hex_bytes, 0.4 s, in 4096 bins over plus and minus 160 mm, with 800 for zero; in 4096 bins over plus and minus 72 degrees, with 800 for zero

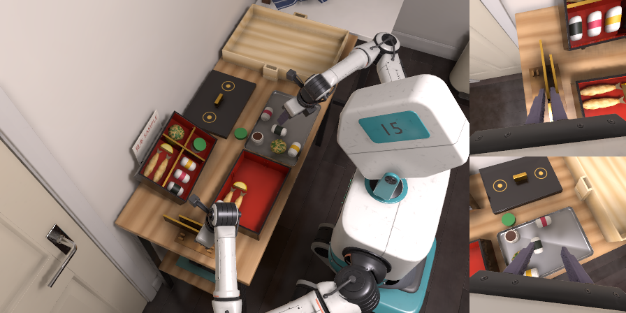R 150 1203 891, -21 93 30, 82 0 57, 69. L -140 1252 482, -31 94 16, 45 0 89, 15. Camera 1294, -3 85 52, 100 3 0

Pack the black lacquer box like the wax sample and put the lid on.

8008008008008008007627FD7FE804800800800FFF
